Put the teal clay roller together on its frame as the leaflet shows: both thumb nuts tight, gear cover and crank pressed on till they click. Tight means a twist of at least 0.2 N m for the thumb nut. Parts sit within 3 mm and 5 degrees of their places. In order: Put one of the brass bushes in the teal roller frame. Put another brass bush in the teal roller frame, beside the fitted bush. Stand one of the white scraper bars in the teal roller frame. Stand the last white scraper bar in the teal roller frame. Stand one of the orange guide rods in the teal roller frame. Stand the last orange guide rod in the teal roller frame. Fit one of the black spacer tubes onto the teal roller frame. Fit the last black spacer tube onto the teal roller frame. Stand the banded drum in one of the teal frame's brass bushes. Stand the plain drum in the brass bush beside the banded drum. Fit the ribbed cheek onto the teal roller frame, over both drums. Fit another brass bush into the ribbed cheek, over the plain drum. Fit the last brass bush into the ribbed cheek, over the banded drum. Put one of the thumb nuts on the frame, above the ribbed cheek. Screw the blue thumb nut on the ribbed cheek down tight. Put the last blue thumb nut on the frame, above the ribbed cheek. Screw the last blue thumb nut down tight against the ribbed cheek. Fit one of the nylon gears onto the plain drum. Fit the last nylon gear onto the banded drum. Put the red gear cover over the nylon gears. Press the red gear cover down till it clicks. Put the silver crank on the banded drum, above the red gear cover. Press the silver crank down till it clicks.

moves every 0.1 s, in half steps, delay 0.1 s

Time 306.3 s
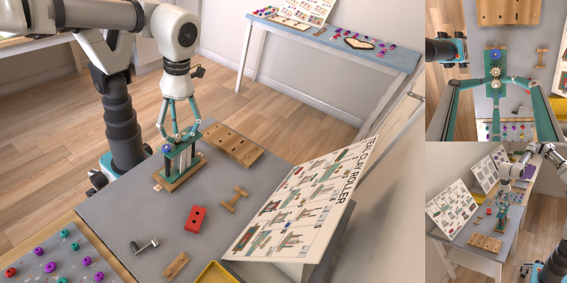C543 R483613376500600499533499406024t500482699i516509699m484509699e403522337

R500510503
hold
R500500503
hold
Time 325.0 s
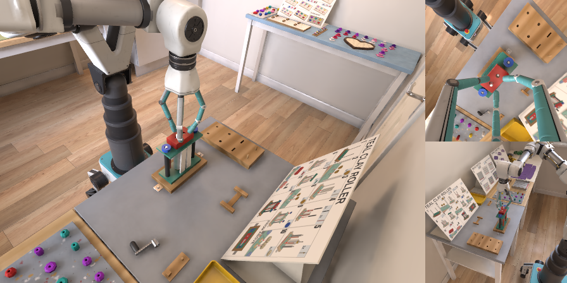C543 R486610378500600500588500453033t500478700i520512699m480512699e406523337

R497498507500470500500t500505500i496498500m504498500
R497500507500470500500t500505500i496498500m504498500
R497500507500472500500t500505500i496498500m504498500
R498498506500474500500t500505500i496498500m504498500
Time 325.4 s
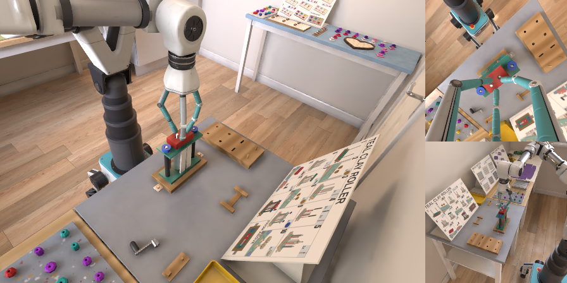C543 R486610378500600500596500471019t500486700i515509699m485509699e406524337

R499498507500478500500t500505500i496498500m503497500
R499498507498480499500t500505500i496498500m503497500e497498500
R498498506498486499500t500505500i496498500m504498500
R499498504500490500500t500505500i496498500m504498500
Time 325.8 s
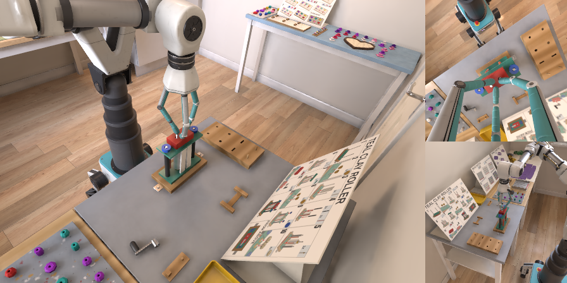C543 R486610379500600500598500482009t500492700i510506699m489506699e406524337

R500504503t500505500i496497500m504498500
R500512503t500504500i496497500m504498500
R500518503i496497500m504498500
R499518504i496497500m504498500
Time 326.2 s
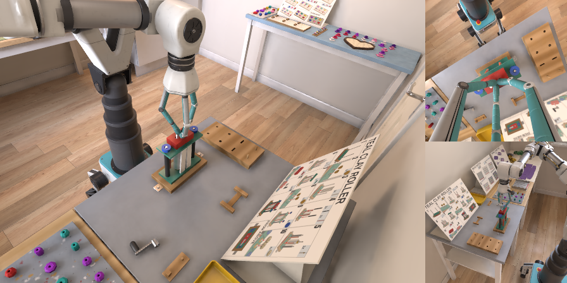C543 R486611379500600500599500484001t500496700i507504700m493504699e406525336

R499526502i500499500m504497500
R500530503
R499532502m505497500
R499528502
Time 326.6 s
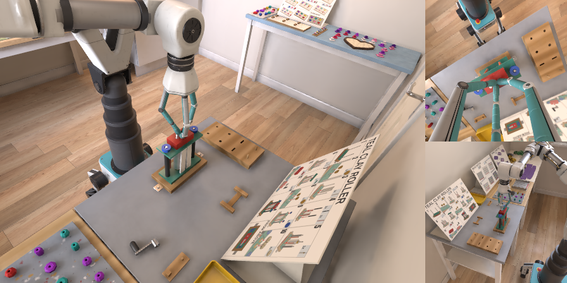C543 R486611379501600499599499484001t500495699i507504700m493504699e406525336

R499520502
R497510503
R497498503
R497490503t500506498i491495497m508496497
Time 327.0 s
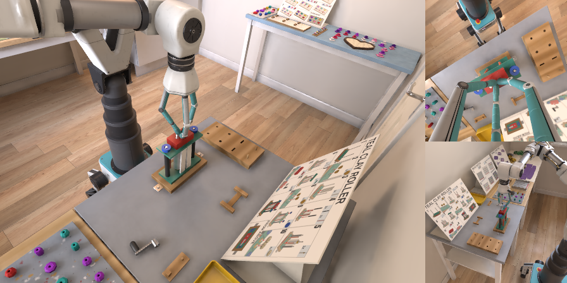C543 R486611379500600500599500484001t500496700i507504700m494504700e406525336

R496488505t500516493i478487490m521488490
Rt500526487i467481481m531481481
R499492504t500527486i466480480m533480480
hold
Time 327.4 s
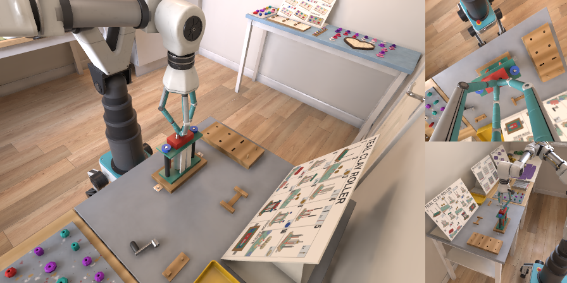C543 R486610379500600500599500484000t500498698i504504699m496504699e406525336

Rt500526488
hold
Rt500520490i472482483m527482484
R500498503500502500500t500499497i493495494m506495494
R500498503500506500500t500473501i519510500m480510500
R500498503500510500500t500466501i528517501m471517501
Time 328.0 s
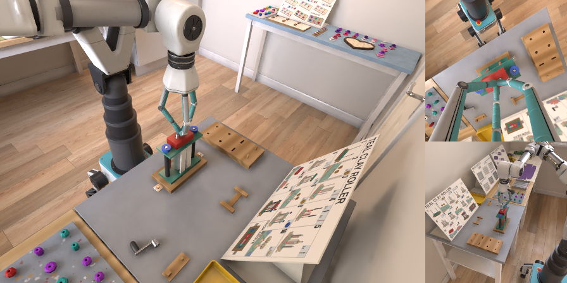C543 R486610379500600500598500482004t500490697i506504697m493504697e406525336

R502498501498512499500t500472502m474516503
R502498501498516499500i513507501m488507501
R502498501500518500500t500498500
R502498501500520500500t500501500i501499500m500499500
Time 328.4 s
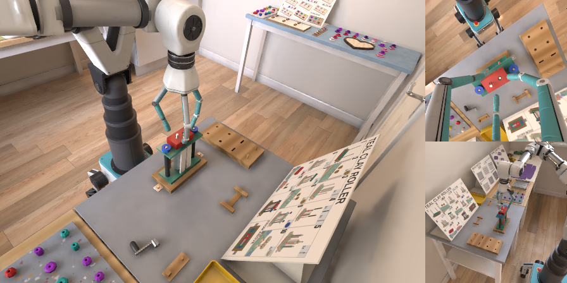C543 R486610379500600500597500475062t500462699i532519700m468519700e406525336

R502498501500522500500e500494503
R502498501500524500500
R502498501500526500500
R502500501500526500500
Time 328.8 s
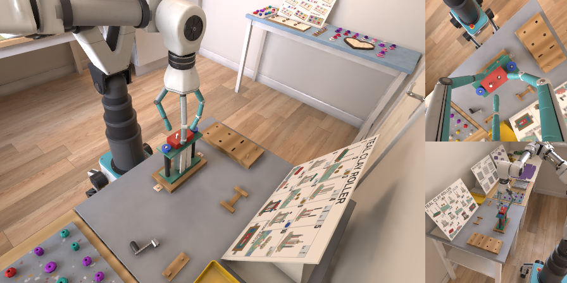C543 R486609378500600500593500462061t500463699i532518700m468518700e406523337

R503500500500526500500
R503498500499524502500
R502498501499524502500
R502498501500522500500
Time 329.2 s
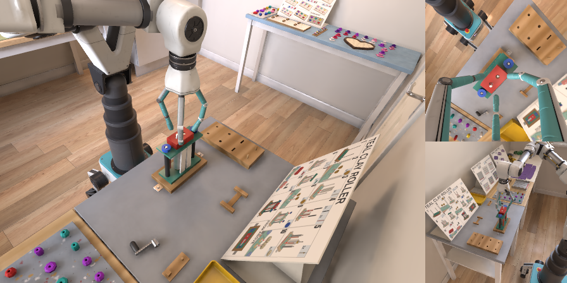C543 R487610378500600500585500447061t500463699i532518700m468518700e406523337

R502498501500520500500
R502498501500516500500
R502498501500512500500
R502498501498508499500
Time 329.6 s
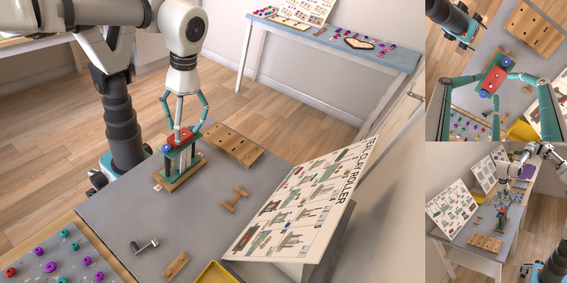C543 R487610378500600500579500439061t500463699i532518700m468518700e406523337

R500504503498506499500
R500514503
R499524504
R500528503e501512496
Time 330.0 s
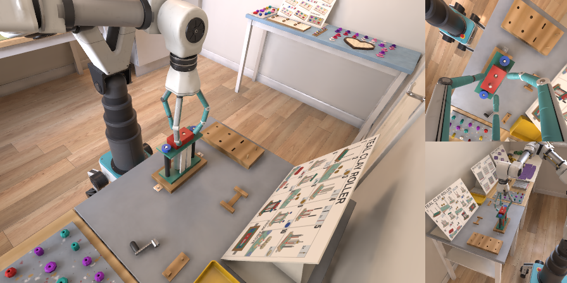C543 R487611378500600500577500437061t500463699i532518700m468518700e407524337

R500524503e498508496
hold
R499504504
hold
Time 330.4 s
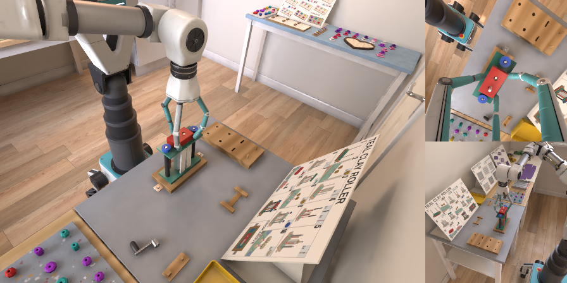C543 R487615378500600500577500437061t500463699i532518700m468518700e407524337

hold
hold
R500498503t500504501i495498500m505498500
hold
Rt500505500i495498500m505497500
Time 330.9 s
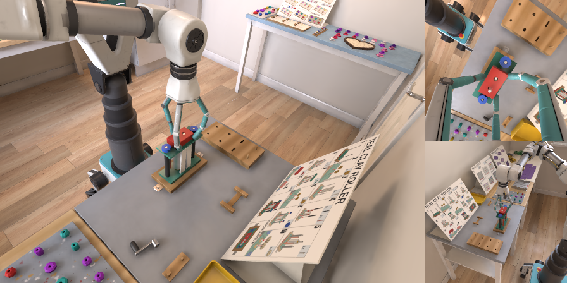C543 R487615378500600500577500437055t500466700i529517700m471517700e407524337

Rt500503499i497498499m503498499
Rt500507498i493495498m507495498
hold
Rt500508499i493495499m507495499
Ri495495499m505495499
Rt500507499
Ri496494499
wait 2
R500496503
R500492503i497494499m503494499
R500490503
R500488503
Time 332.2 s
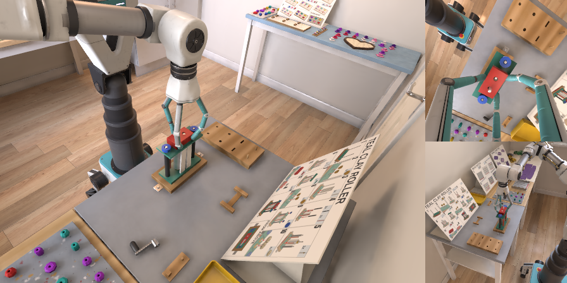C543 R487615378500600500577500437049t500467700i526516699m475516699e407524337

hold
hold
hold
hold
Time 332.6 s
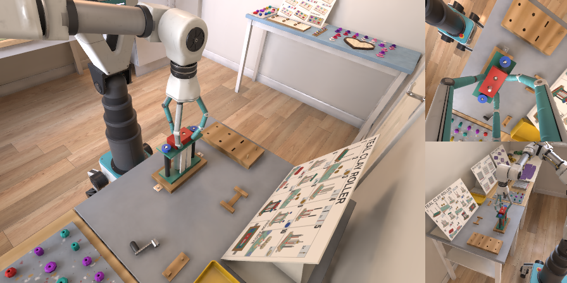C543 R487615378500600500577500437048t500467700i525516699m475515699e407524337

Rt500504499i499497499m501497499
Rt500501500i501500500m499500500
Rt500499500i501501500m499501500
Rt500499500i502501500m498501500
Rt500498500i502501500m498501500
Rt500497500i503501500m497501500
